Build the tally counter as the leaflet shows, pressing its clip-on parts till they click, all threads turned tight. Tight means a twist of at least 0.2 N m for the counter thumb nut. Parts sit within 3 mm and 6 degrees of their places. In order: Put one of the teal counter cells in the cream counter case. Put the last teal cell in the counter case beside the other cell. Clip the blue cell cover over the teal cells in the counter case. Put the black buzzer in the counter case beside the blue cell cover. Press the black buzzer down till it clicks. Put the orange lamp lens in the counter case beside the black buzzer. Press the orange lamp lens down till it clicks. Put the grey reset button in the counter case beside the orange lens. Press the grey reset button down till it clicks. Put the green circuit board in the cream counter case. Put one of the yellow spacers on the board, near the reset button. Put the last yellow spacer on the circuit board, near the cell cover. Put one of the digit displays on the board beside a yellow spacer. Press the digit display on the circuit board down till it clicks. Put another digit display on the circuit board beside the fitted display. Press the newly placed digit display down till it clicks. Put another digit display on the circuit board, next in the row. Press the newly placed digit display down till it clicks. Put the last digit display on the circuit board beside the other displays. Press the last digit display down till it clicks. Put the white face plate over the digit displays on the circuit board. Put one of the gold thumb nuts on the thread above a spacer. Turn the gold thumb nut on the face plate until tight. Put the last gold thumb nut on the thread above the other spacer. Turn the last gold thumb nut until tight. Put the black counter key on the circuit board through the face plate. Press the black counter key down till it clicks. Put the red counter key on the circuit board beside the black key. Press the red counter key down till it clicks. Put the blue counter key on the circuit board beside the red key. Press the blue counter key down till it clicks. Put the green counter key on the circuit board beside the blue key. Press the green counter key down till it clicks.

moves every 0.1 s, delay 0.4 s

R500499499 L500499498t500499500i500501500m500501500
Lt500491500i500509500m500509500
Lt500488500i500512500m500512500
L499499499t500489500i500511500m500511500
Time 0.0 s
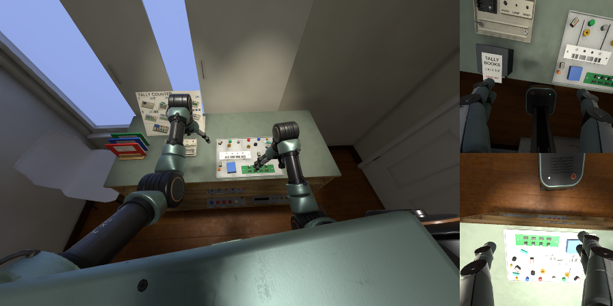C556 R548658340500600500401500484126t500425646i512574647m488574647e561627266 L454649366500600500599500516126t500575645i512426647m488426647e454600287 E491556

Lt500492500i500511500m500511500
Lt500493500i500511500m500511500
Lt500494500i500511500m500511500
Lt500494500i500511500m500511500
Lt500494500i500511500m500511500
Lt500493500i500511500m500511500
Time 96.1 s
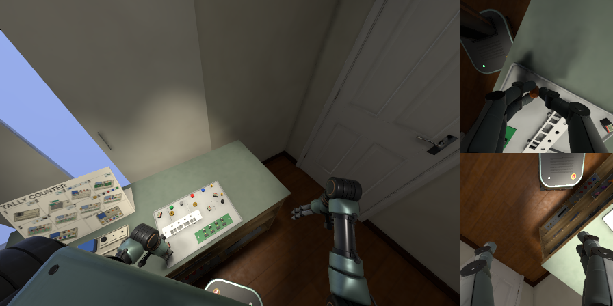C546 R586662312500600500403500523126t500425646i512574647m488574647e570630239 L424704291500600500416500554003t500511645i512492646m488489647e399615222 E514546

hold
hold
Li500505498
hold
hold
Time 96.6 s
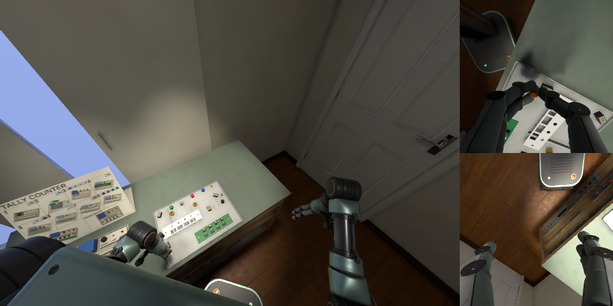C546 R586662312500600500403500523126t500425646i512574647m488574647e570630238 L424701291500600500416500554003t500511645i512492645m488489647e397613222 E514546

L493500501500498500500
L483501504500496500500
L467502507500493499500
L455503510500491499500
L446504512500490499500
L444504513500490499500
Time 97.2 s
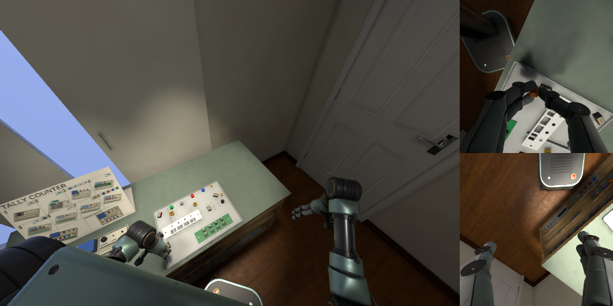C546 R586662312500600500403500523126t500425646i512574647m488574647e570630239 L421701292500600500414500552003t500511645i512492645m488489647e393611224 E514546

L444504513500490499500
L444504513500490499500
L445503513500490500500
L445503513500490500500
L444504513500490500500
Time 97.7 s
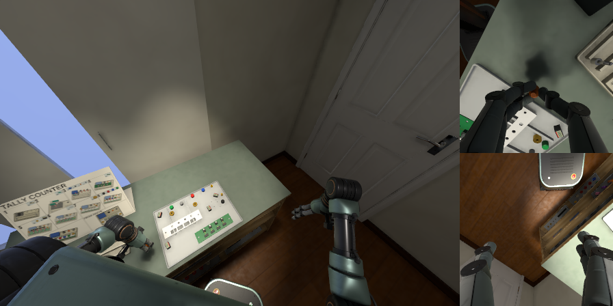C546 R586662312500600500403500523126t500425646i512574647m488574647e571630238 L395704298502600500407502536003t500511645i512492645m488489647e378597236 E514546

L445504513500489499500
L450503512500489499500
L458503509500490500500t500489495m500512495
L466502507501492501500
L475501505501493500500
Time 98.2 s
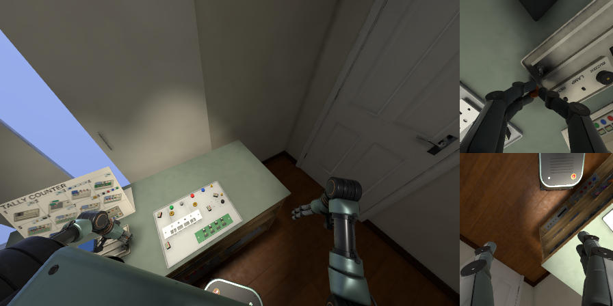C546 R586662312500600500403500523126t500425646i512574647m488574647e570630238 L366706305504600500402504518003t500511645i512492645m488489647e375595246 E514546

L484500502500495500500i500505499m500511495
L491500501
L496499500500499501500t500490495
hold
hold
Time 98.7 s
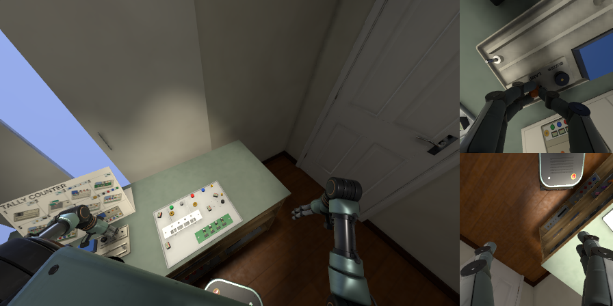C546 R586662311500600500403500523126t500425646i512574647m488574647e571630238 L350708309505600501400505504003t500511645i512492646m488490647e379600254 E514546

hold
hold
hold
hold
hold
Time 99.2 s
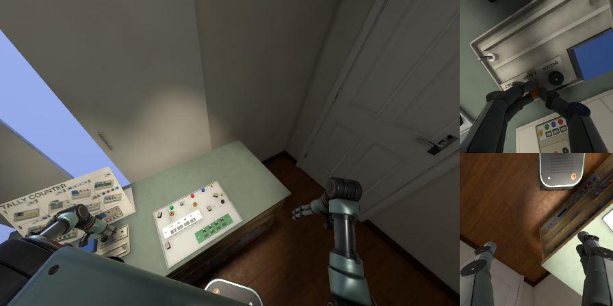C546 R586662311500600500403500523126t500425646i512574647m488574647e571630238 L349708309505600501400505503003t500511645i512491646m488490647e379600255 E514546

L501498499
hold
hold
hold
L501499499
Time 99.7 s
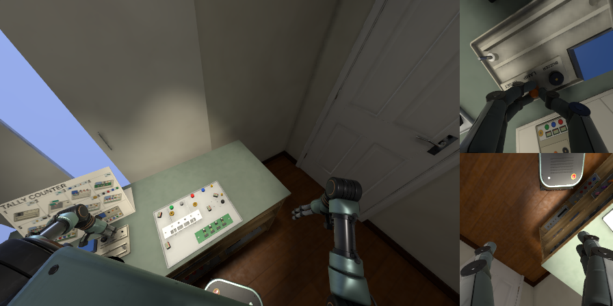C546 R586662311500600500403500523126t500425646i512574647m488574647e571630238 L349708309505600501400505503003t500511645i512491646m488490646e379600255 E514546

L501501499
L501502499
L501503499
L501504499
L501505499
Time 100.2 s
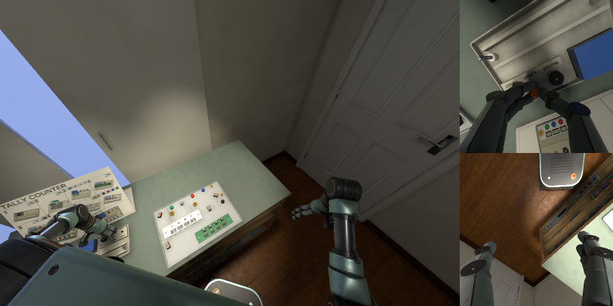C546 R586662311500600500403500523126t500425646i512574647m488574647e571630238 L349708309505600501400504503003t500511645i512491646m488490646e380601255 E514546

L501506499
L501505499
hold
Li500507497
Lt500487494i500509496m500511495
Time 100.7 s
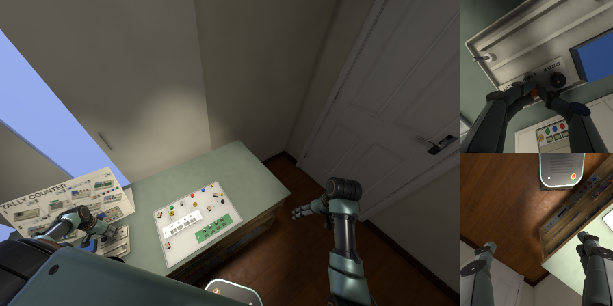C546 R586662311500600500403500523126t500425646i512574647m488574647e571630238 L349711309505600501400505503003t500511645i512491646m488490646e382603257 E514546

Lt500485494i500510496m500512495
Lt500485493i500509496m500513495
Lm500514494
hold
Li500503499
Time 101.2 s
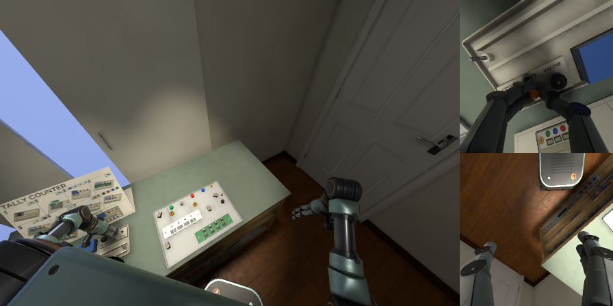C546 R586662311500600500403500523126t500425646i512574647m488574647e570630238 L349712309504600501400504503002t500511645i512492646m488490646e382604258 E514546

Lt500489495i500501500m500511495
L501498499t500496499i500499500m500504499
L501497499t500501500m500499500
Lt500502500i500497500m500499500
Lt500503499i500496500m500498499
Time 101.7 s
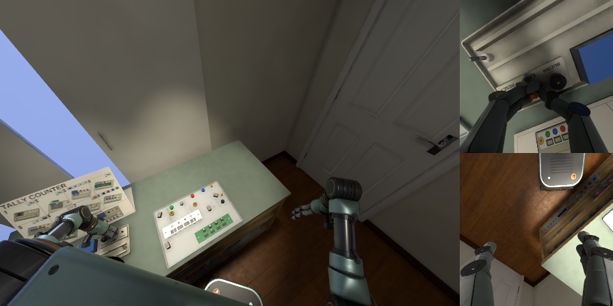C546 R586662312500600500403500523126t500425646i512574647m488574647e570630238 L349712309504600501400504503000t500510644i512497644m488488647e382604258 E514546

Lt500504500i500494501m500497499
Lt500505500i500487503m500497499
L501496500t500504501i500485504m500497500
L500495500i500486503m500499500
L500492499i500494501
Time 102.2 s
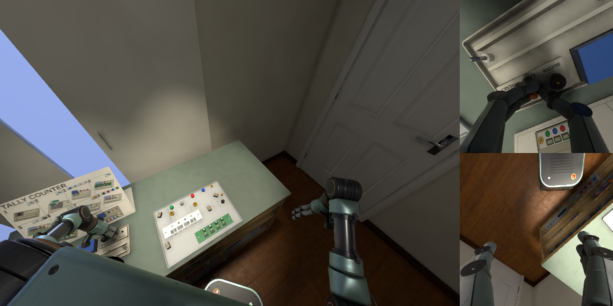C546 R586662311500600500403500523126t500425646i512574647m488574647e571630238 L349711309505600500400505503007t500514644i512495643m488484647e382603257 E514546

L501488498t500501500i500500501
L504487498500500501500i500503500
L508489498
L512492498500500501500
L513496498500500502500
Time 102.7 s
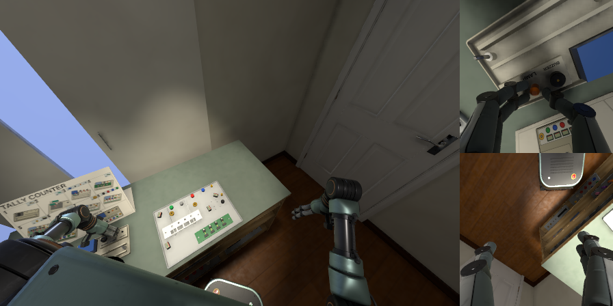C546 R586662311500600500403500523126t500425646i512574647m488574647e571630238 L349708309504600501400504503019t500518645i512480647m488482647e380601255 E514546

L510500498
L506503499
L503505499
L501507499
L501511499t500501501
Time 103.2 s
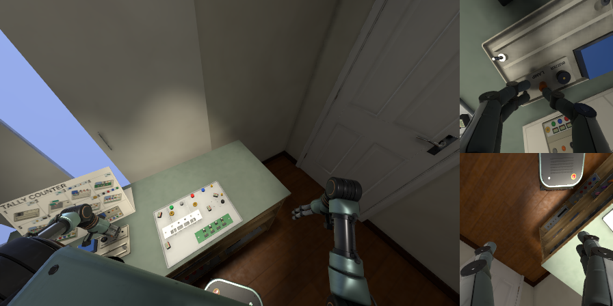C546 R586662311500600500403500523126t500425646i512574647m488574647e570630238 L354706309502600500400502503018t500518645i512483647m488482647e377597251 E514546

L502514498
L502517498t500504503
L502519498499500498500
L504519498t500506505
Lt500508506
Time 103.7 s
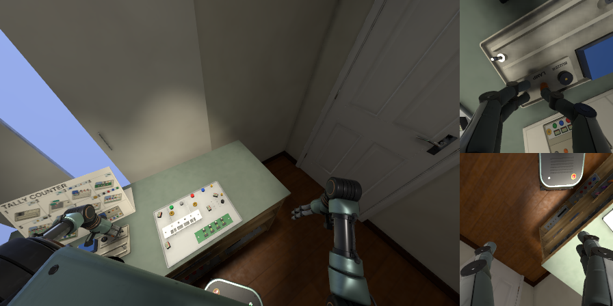C546 R586662312500600500403500523126t500425646i512574647m488574647e569630239 L353708310500600501400500504016t500515643i512483647m488482647e378600253 E514546

L505518498t500510507
Lt500511507
L505518498t500512507
L505513498t500513507
L505507498t500514507
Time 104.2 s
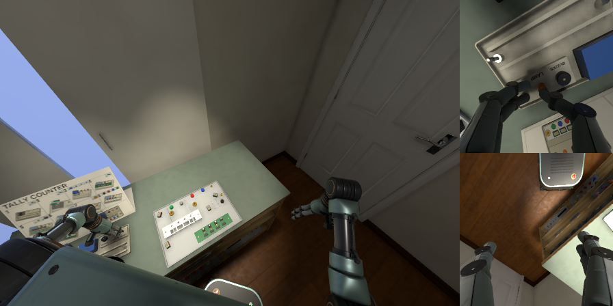C546 R585662312499600500403499523126t500425646i512574647m488574647e569630240 L351708311498600500400498504013t500513642i512483647m488482647e378601255 E514546

L503503499t500513506
L502500499t500512505
L501498499
L501497500t500512502i500498500m500498500
L505496502500504499500t500507500i500497500m500497500
L514494507500508500500t500496497
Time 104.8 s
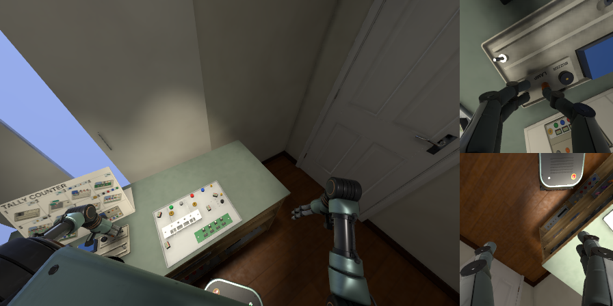C546 R586662312500600500403500523126t500425646i512574647m488574647e570630239 L354706310500600500400500504019t500519647i512483647m488482647e377598252 E514546

L530495516500515500500t500492496
L544497525501521500500
L554498532501524500500
L555499533500524500500
L555499533500523500500
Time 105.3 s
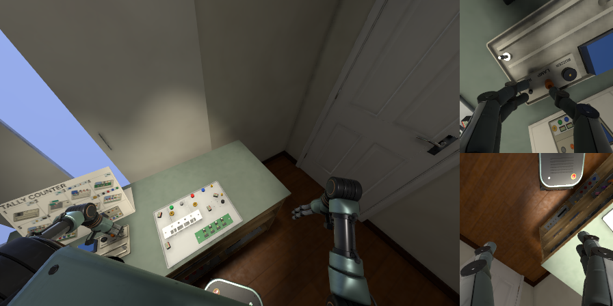C546 R586661311500600500403500523126t500425646i512574647m488574647e571630238 L357705310501600499400501509031t500529649i512480647m488480647e377597251 E514546

L557499534500524500500
L556499533500524501500
L556499533500524501500
L557499533501524500500
L556499533501524500500
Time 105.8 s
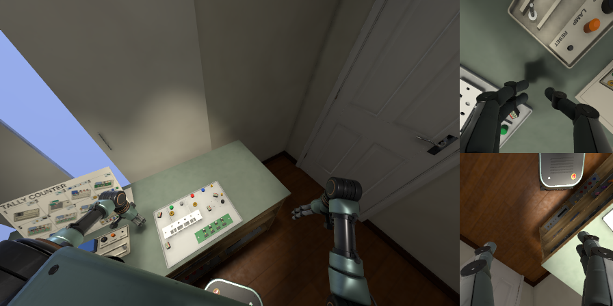C546 R586662311500600500403500523126t500425646i512574647m488574647e570630238 L385705328501600499414501550025t500522645i512480647m488479647e391612258 E514546

L549500529500523500500
L542500524500522500500
L533503518501520500500
L524506513501516500500
L514507507500511500500
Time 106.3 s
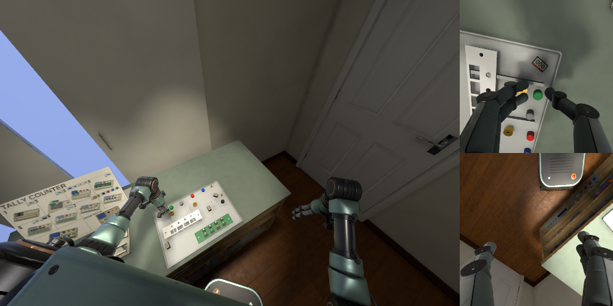C546 R586662311500600500403500523126t500425646i512574647m488574647e570630238 L413705345500600500443500582025t500522645i512480647m488479647e413623271 E514546

L507506503500507500500
L501504500
hold
L499499499
hold
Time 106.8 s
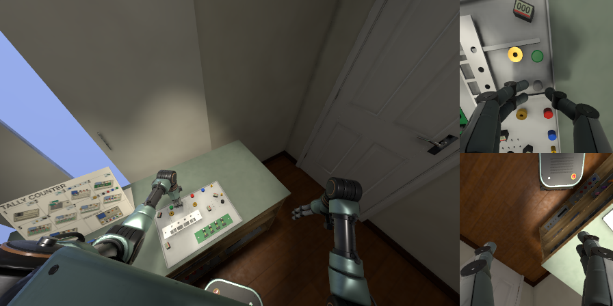C546 R586662311500600500403500523126t500425646i512574647m488574647e570630238 L426707353500600499468501595025t500522645i512480647m488479647e423624278 E514546

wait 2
L500503499
L500507500501500501500
L500511500
L500512500
L501511499
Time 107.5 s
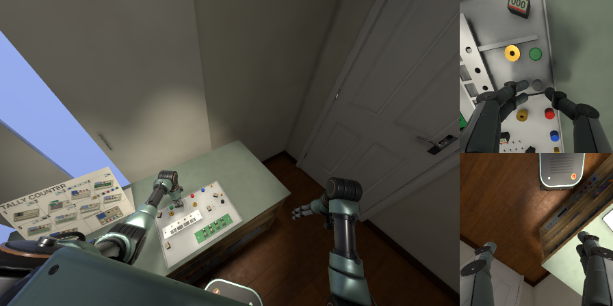C546 R586662311500600500403500523126t500425646i512574647m488574647e570630238 L427708354500600500470500595025t500522645i512480647m488479647e424624278 E514546

L501507499t500496500i500505500m500504500
L500503499t500495500i500506500m500505500
Lt500495500m500505500
L500500499t500495500i500506500m500505500
Lt500495500i500506500m500505500
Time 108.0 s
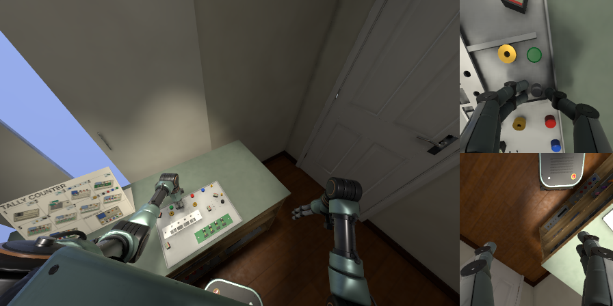C546 R586662311500600500403500523126t500425646i512574647m488574647e570630238 L427714354499600500470500595025t500522645i512480647m488480647e426624281 E514546

Lt500499500i500506500m500502500
Lt500496498i500503498m500503498
Lt500488495i500508496m500508496
L500499499t500481491i500512494m500513494
L500495499t500483493m500512496
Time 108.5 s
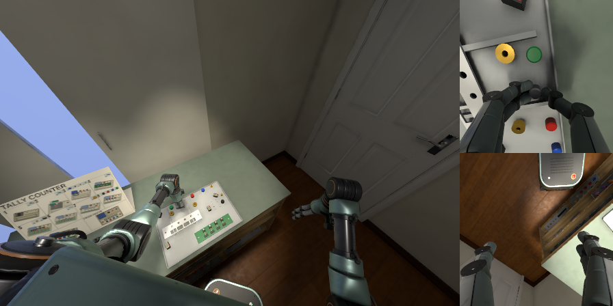C546 R586662311500600500403500523126t500425646i512574647m488574647e570630238 L426715354499600500470499595012t500516646i512487647m488485647e426623281 E514546

L500491498i500512495
L500484498m500513495
L500478499t500485493i500513495
L500473499
L500474499
